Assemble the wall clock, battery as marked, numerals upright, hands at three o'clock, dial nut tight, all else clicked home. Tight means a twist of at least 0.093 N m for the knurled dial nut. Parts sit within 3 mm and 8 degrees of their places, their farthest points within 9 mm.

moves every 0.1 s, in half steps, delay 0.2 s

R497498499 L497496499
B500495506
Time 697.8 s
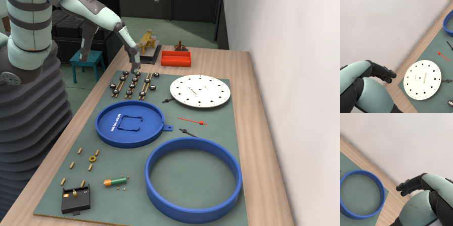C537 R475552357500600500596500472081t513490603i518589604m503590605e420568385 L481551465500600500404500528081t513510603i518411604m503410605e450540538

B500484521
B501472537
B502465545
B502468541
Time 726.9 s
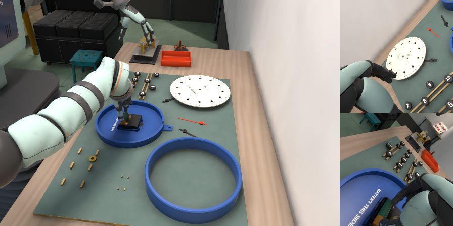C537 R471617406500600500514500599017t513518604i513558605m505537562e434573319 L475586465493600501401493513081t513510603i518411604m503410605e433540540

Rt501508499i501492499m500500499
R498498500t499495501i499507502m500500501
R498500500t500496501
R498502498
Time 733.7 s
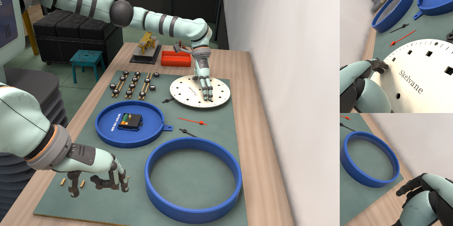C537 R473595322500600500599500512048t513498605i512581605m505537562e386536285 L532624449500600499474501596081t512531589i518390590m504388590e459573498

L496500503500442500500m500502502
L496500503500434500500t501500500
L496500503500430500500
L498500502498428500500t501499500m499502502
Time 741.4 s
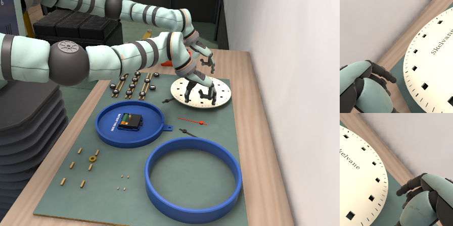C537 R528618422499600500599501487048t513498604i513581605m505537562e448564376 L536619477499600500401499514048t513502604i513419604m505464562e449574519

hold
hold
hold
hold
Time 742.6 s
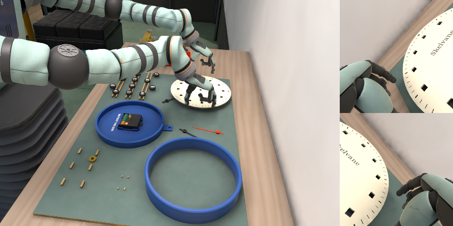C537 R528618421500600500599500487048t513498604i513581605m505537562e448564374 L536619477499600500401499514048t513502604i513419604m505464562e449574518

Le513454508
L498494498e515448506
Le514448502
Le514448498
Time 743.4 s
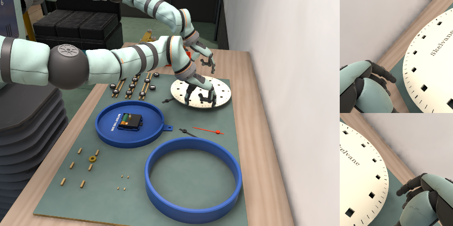C537 R528618421500600500599500487048t513498604i513581605m505537562e448564374 L536619477500600500401500514048t513502604i513419604m505464562e453553520

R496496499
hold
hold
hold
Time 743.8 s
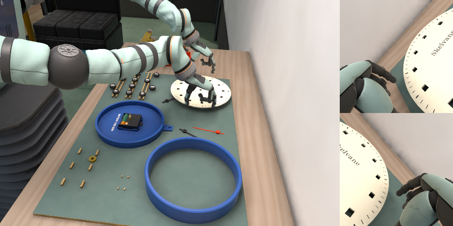C537 R528618421500600500599500487048t513498604i513581605m505537562e448564375 L536619477499600500401499514048t513502604i513419604m505464562e454551520

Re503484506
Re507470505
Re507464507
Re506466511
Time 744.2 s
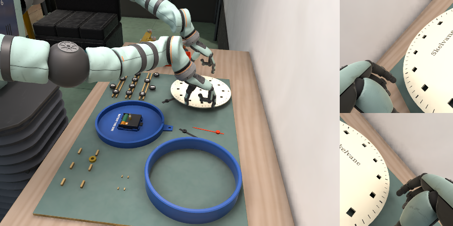C537 R528619421500600500599500487048t513498604i513581605m505537562e449561374 L536619477499600500401499514048t513502604i513419604m505464562e454551520

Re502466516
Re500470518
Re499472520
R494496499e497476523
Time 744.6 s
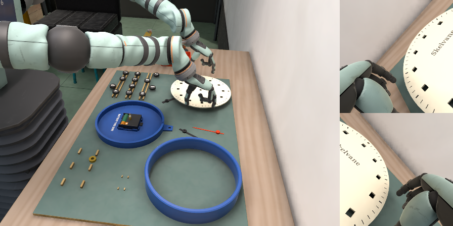C537 R528618421500600500599500487048t513498604i513581605m505537562e450553376 L536619477499600500401499514048t513502604i513419604m505464562e454551520

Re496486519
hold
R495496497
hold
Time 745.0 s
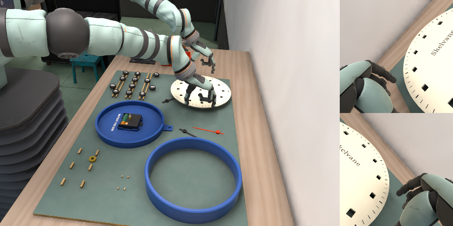C537 R528618421500600500599500487048t513498604i513581605m505537562e450548379 L536619477499600500401499514048t513502604i513419604m505464562e454551520

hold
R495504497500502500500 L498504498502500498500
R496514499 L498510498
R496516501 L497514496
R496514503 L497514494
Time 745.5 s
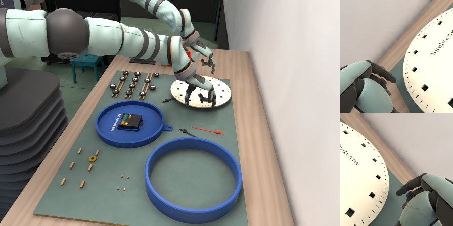C537 R528620421500600500599500486048t513498604i513581605m505537562e450550380 L536620477500600501401500514048t513502604i513419604m505464562e454552520

R497510505 L497510490
R495506507 L496506486
R497500508 L494500487
R497496508 L494496489
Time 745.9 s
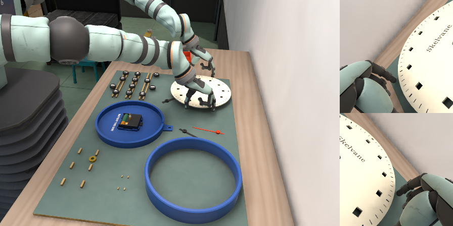C537 R529623422500600500599500486048t513498604i513581605m505537562e448554383 L536623476500600500401500514048t513502604i513419604m505464562e455554518

R495496507t499500500 L496496488
R495496505 L496496488t499500500
R495496505t501500500 L497496490
R492492503e498510502 L497494490t501500500
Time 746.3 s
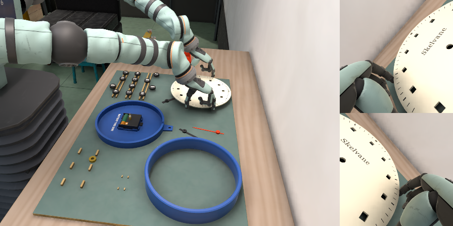C537 R529624424500600500599500486048t510498604i512581604m505537562e446558388 L536623474500600501401500514048t511502604i512419604m505464562e455554518

R492480501t504500500i502499500e509494481 L495480493i502501501
R492464497t505500500e516478472 L495464491t503499500i503501501
R483446492i503499500e522456451 L486446486t504499500
R470438484t506500500 L472438476t505499500
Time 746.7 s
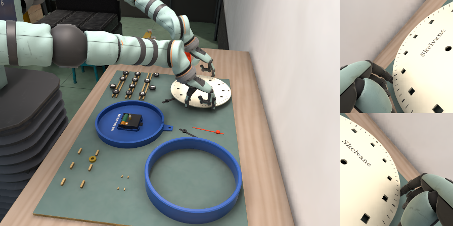C537 R529622425500600500599500486048t509498603i511581604m505537562e448556384 L536621474500600501401500514049t509502604i511418604m505464562e455553518

R445454469502502500500t507500500 L452456458498504500500i504502500
R427476453500504500500t507500500 L436478442t506500499
R418490447500504500500t508500500 L427490435500504500500i504503500
R418492445i503499501e498454428 L424494434500504500500t507500500i504503501e504494497
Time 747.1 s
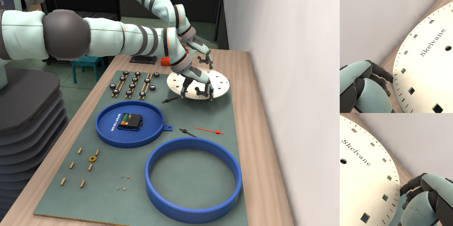C537 R522612419501600500599499485048t510498603i512581604m505537562e453542365 L529612468501600500401500515048t510502603i511418604m505464562e453548522

R418494447500504502500e493458436 L425494436498504500500t508500500
R418494447t508501500e490466441 L423494436498506502500
R418494447500504502500e486468441 L422494434
R418494449500504502500t509501500 L424494434500504500500t508499501
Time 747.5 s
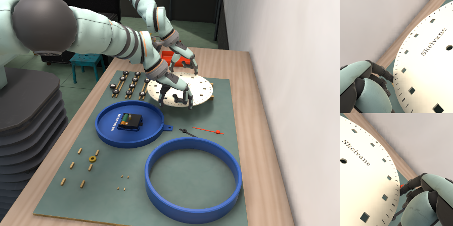C537 R504612406501600500598499482049t511498603i512581604m505537562e451532349 L513612456501600501401501517048t511502603i513419604m505464562e453547522

R418496449500504502500i503498500 L424496434500504500500
R418496449 L422496434498504502500
R420494448500504502500 L422494434498504502500t509498500
R423494450t509500500 L425494436500504500500i502503501
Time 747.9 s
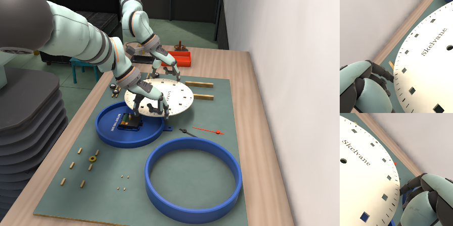C537 R487612394501600500598499480048t512498603i512581604m505537562e447527336 L497612443501600501402501519049t511503603i513419604m505464562e456549517

R432496457500504500500i503497501 L434498442500504500500t510498500
R443502465t510500500 L445502451498504502500
R465512483 L467510468
R488518498t510501500 L486518486
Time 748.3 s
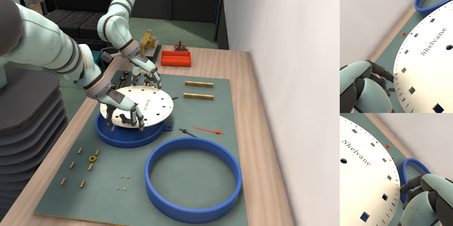C537 R472612383501600500597499477049t512498603i512581604m505537562e443526327 L483612432501600501402501522048t511502603i513419604m505464562e460552509

R497512506 L493514493
Rt510501500 L495502495t509499500
R497496506500500500500 Li503504501
hold
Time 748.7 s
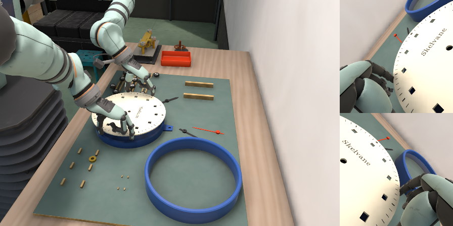C537 R469616381500600500597500477049t512498603i512581604m505537562e443528326 L481616430500600501403500523048t511502603i512419604m505464562e460554508

Rt509501500
Ri504497501
hold
R501496506t508501500 L495496493500498500500t508499500
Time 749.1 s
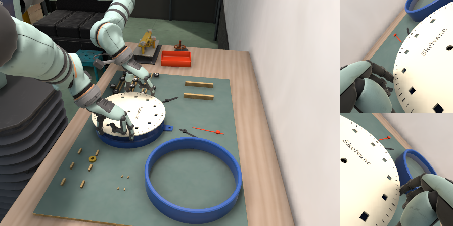C537 R469616381500600500597500477048t512498604i512581604m505537562e443528326 L481616430500600501403500523048t511502603i513419604m505464562e460554508

R505498503502496500500i503496501 L493498491500496500500
R503506504 L493506491
R499514504t508501500 L495514493i503505500
R499516506t507501500e510512513 L497516492e503510490
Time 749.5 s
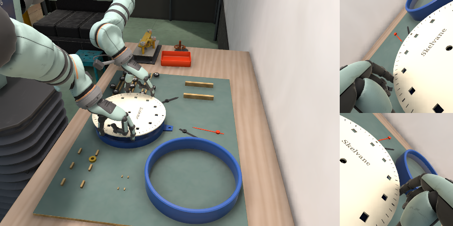C537 R470617381500600500598500479048t512498604i513581604m505537562e443529325 L480617430500600501402500521048t511502603i512419604m505464562e461555507

R499516506 L497516494e503508490
R499512506t507502500 L495512495t508498500
R497508506t506502500 L495510493
R497504506 L495504493i503503501
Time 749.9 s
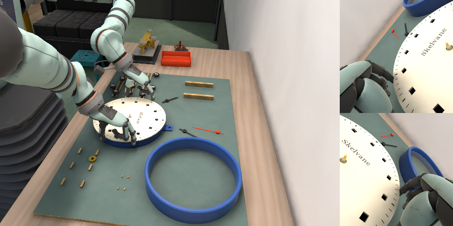C537 R470621381500600500598500479048t512498604i513581604m505537562e444532327 L481621430500600501402500521048t511502603i512420604m505464562e461557507

Rt506502500
Rt506502500 Lt507498500
Rt506503500 Li503504502
hold
R498496500 L498496498t507497501
R495494495t506503500 L499496506i504505501
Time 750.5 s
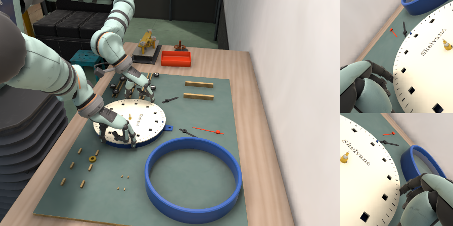C537 R470622381500600500598500478047t511499603i513581604m505537562e444533327 L480622430500600501402500521048t511501603i512419604m505464562e461558506

R494494489 L499496510
R494494485t503503501i501496501 L500496514
R494486485i499499501 L502486514t501496500i501502500
R494474489t498499501i498502500 L502472512t498500500i498498499
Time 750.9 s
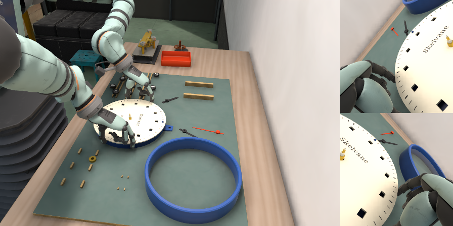C537 R469622378500600501598500479043t516502604i516578605m505537562e443532324 L481622432500600500402500521044t517500604i516423605m505464562e460558509

R495464491t497496500i498503499 L499464508t496503500i497496499
R495462495t497496499i498502499 L499462506
R498474498t498497499 L498474502i498498500
R498488500 L498488500
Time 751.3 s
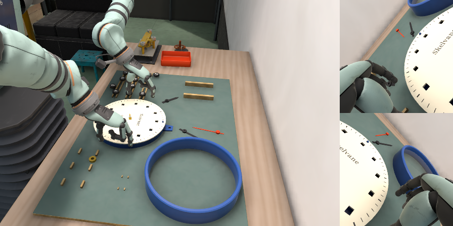C537 R469616376500600501598500479046t514500604i513580605m505537562e440527321 L481616434500600500402500521046t514501604i514420605m505464562e459553512

hold
hold
L498496500
L498496500
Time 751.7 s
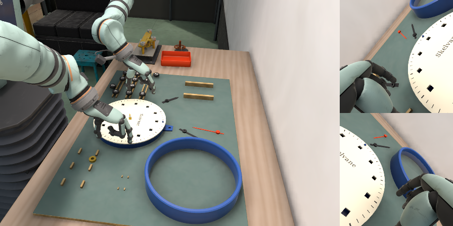C537 R469614376500600501598500479048t513498604i513580605m505537562e440526321 L481614434500600501402500521048t513502604i513420605m505464562e459552512

R498498500
R498498502 L498498502
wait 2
R498498500500496498500i500500499 L498494502500502498500
R496498499500482498500t500504496i500494493 L502484518499510496500
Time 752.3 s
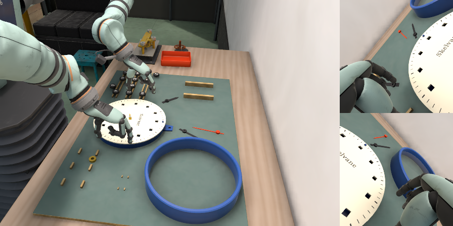C537 R469615377500600501598500479048t513498604i513580605m505537562e440526321 L481614434500600501402500521048t513502604i513420605m505464562e459552512

R490498497500464500500t500509490i500489487 L509472537499522492500
R483496494500442500500t500511488i500490488e466492456 L519458562496538488500
R481496493500424500500t500510490i501491492 L523448582492550487500
R479496493500412500500t500510495i501491498 L525440592490556487500
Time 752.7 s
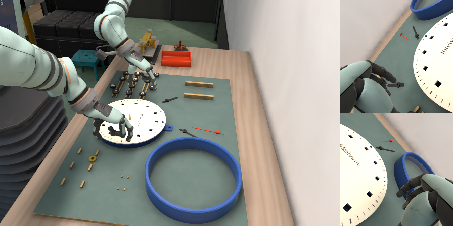C537 R468615376500600501600500499037t513504598i513571596m505537562e436526315 L483611440504600499406504533048t513502604i513420605m505464562e451547524

R479496491500410498500t501510498i501495500 L527438591490558487500e405420570
R483498490500426500500t501506499i501495500e480488485 L524448573490548489500e428430538
R489498491500446500500 L520460556491534491500
R491500493502454500500i500498500 L518468546493528493500
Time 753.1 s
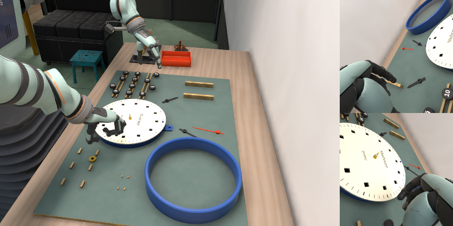C537 R464614374501600500581499559021t513516591i514562592m505537562e427522306 L489598459512599490428516568048t513502604i513420605m505464562e431531540

R489498495502454502500e510460527 L518468546495528495500
R487496496500446500500t500498500i500499500 L517466552493532495500
R485496494500438500500t500504499i501494498m500500499 L516460558489536493500e480524515
R483496494500430500500t499500500i500499500m500500501 L516460554487538494500
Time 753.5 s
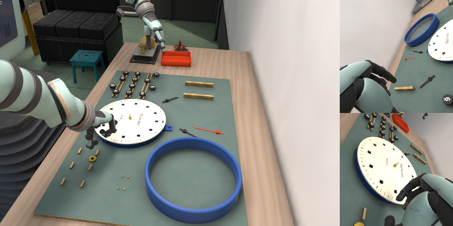C537 R462615373501600501553499585018t514518590i514560592m505537562e427516310 L494592470513597482445522581048t513502604i513420605m505464562e424529543

R481496493500420500500t500505499i501496499m500500499 L511480537491528495500
R479498491500412502500t500500501i499503501m500500501e530496540 L507500519495516497500
R479504491500410502500e527522519 L501506506e506516499
R481514491498418502500e525542505 Le502516502
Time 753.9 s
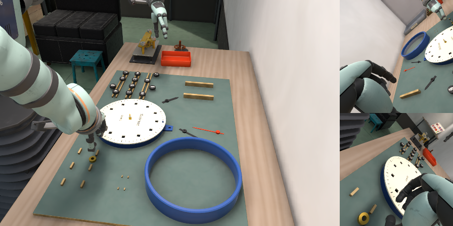C537 R458614372502600502499498600014t514520590i515557591m505537562e432511319 L497586480512595472466530589048t513502604i513420605m505464562e423533544

R485528492498444502500t500499500e524550501
R491540495500470500500e520552499
R496542499e516548498
R496536501500498500500e512540498
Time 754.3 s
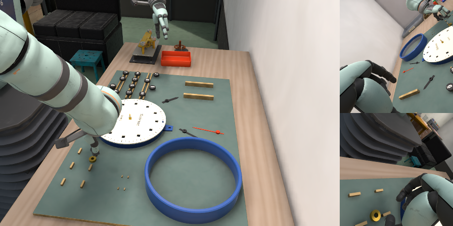C537 R455619370499600501449499586016t514519591i514560592m505537563e437521319 L497587481511595471467531589048t513502604i513420605m505464562e423534544

R498518498
hold
hold
hold
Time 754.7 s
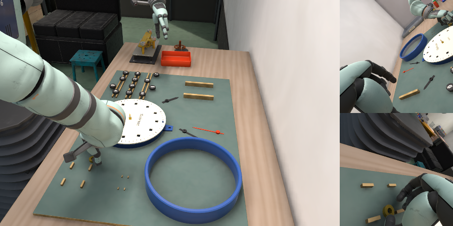C537 R455626370499600501447498585016t514519591i514560592m505537563e438526319 L497587481511595472467531589048t513502604i513420605m505464562e423534544

R498496500
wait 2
L497498496
hold
L498496498
hold
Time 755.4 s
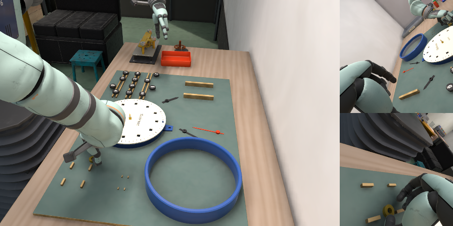C537 R455626370499600501447499585016t514519591i514560592m505537563e438525319 L497587480511595471467531589048t513502604i513420605m505464562e423534544

R498500498t500503500i500497500
R497508496t501505500i501495500
R497514496
R498512498i501495500
R498506498t500502500i500495500
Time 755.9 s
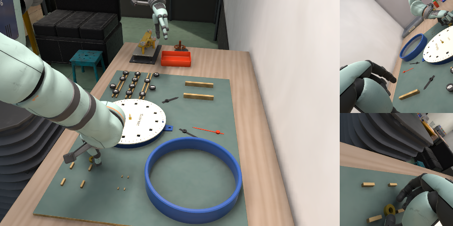C537 R455627370499600501447499585012t514522591i514557592m505537563e439527319 L497587480511595471467531589048t513502604i513420605m505464562e423534544

R498502498i500495500
Rt500502500i500495500
Rt500503500i501495500
Rt500500499i500499499
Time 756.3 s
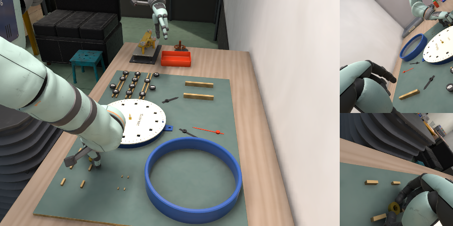C537 R455628370499600501447498585008t515524591i515553592m505537563e439528319 L497587480511595471467531589048t513502604i513420605m505464562e423534544

Rt500503498i501496498m500500498
Rt500506497i501494497m500500497
Ri501493497
Rt501507498m500500497
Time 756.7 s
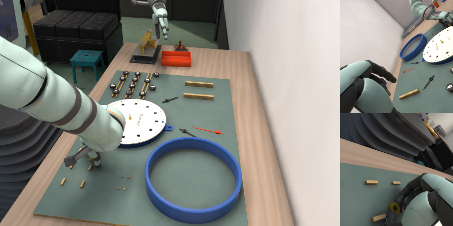C537 R455629370499600501447498585007t514525590i515552591m505537562e439528319 L497587480511595471467531589048t513502604i513420605m505464562e423534544

R500498498i501493498m500500497
R500492498
R498484498m500500497
R498470498
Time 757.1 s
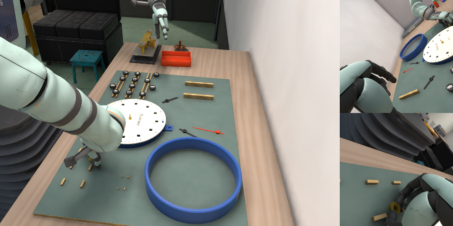C537 R455629370499600501447499585006t514525590i515551591m505537558e439527319 L497587480511595471467531589048t513502604i513420605m505464562e423534544

R498454498e484482484
R498440500m500500498e479476483
R501436506502496500500e486466498 Le506500497
R512440527500480500500
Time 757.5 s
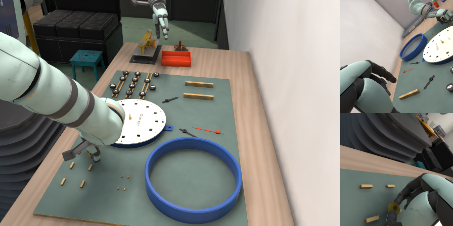C537 R455621370500600501447499585006t514525590i515551591m505537556e435522316 L497587480511595471467531589048t513502604i513420605m505464562e423534544

R527456551500462502500m500501498
R545474575500446502500
R551492590500438500500
R551498596500434500500
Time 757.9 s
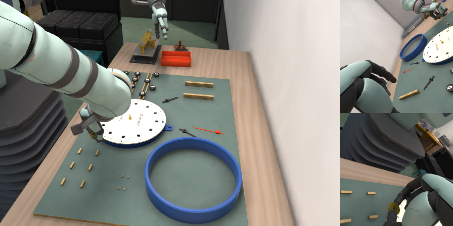C537 R460610378499600502431498572006t514525590i515551591m505537554e441519328 L497587480511595472467531589048t513502604i513420605m505464562e423534544

R549500594500434498500
R542508583500442498500
R531520566500454498500
R517530536502474498500
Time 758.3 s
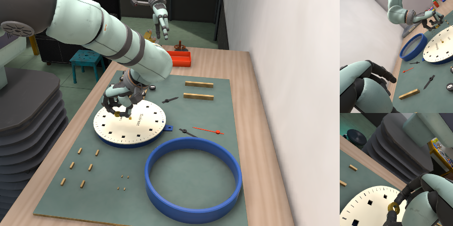C537 R471610399498600500405498530006t514525590i515551591m505538553e451528357 L498587480511595472467531589048t513502604i513420605m505464562e423534544

R505532509
R499520496500498498500
hold
hold
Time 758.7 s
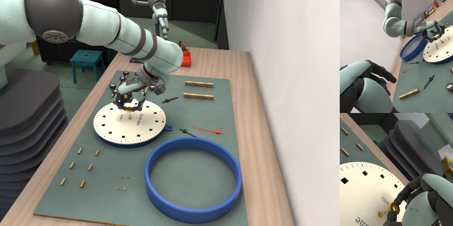C537 R475617406498600500401498514006t514525590i515551591m505538553e452536365 L497587480511595472467531589048t513502604i513420605m505464562e423534544

hold
R496500499501500496500
R496504499
R496510499
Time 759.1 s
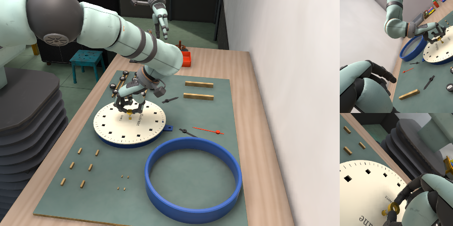C537 R475617406499600500401499514006t514525590i515551591m505538553e452535365 L497587480511595471467531589048t513502604i513420605m505464562e423534544

R496516499500500498500
R498512498
R498508498
R498506498
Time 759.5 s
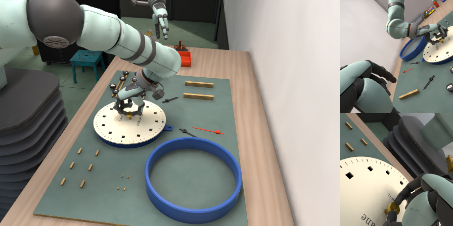C537 R475620406500600500401500513006t514525590i515551591m505538553e452537365 L497587480511595471467531589048t513502604i513420605m505464562e423534544

R498506498
hold
hold
Rt501508497i501492497
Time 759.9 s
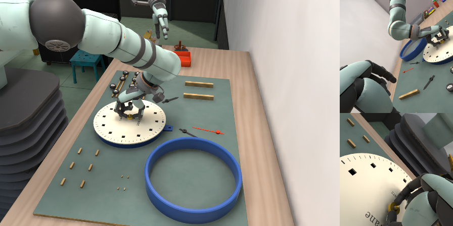C537 R475622406500600500401500513006t515525590i515551591m505538553e452539366 L497587480511595471467531589048t513502604i513420605m505464562e423534544

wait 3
R497498496
hold
hold
R497498496500544500500
R498498498500586500500e501490433
R500498498502600500500
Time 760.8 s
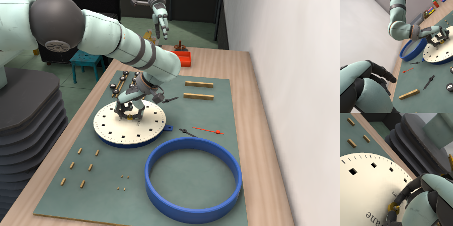C537 R475622406501600500402501518006t514525591i515550592m505538553e453538362 L497587481511595471467531589048t513502604i513420605m505464562e423534544

R500498498502602500500 L498496498500500500500
R500498498502602500500
R498498498502600502500
R498498498502602502500
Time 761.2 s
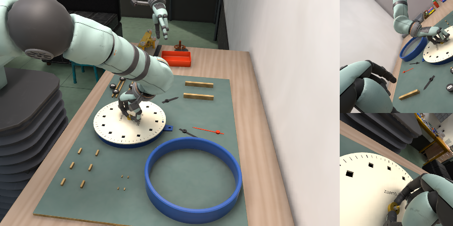C537 R475622406501600500440501580006t514525590i515550592m505538553e451533345 L497587480511595471467531589048t513502604i513420605m505464562e423534544

R500498498500596502500
R497498496500560500500
hold
R498498498
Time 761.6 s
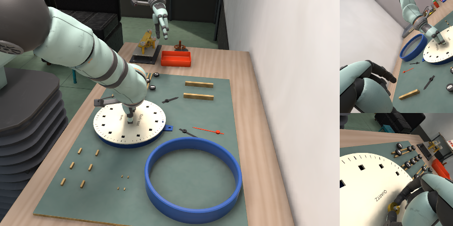C537 R475622406500600499506501600006t514525591i515550592m505538553e448526340 L497587480511595471467531589048t513502604i513420605m505464562e423534544

L497496496
Rt501506498i501494497
R498496498t500502499i500498499
Rt500499500i500501500
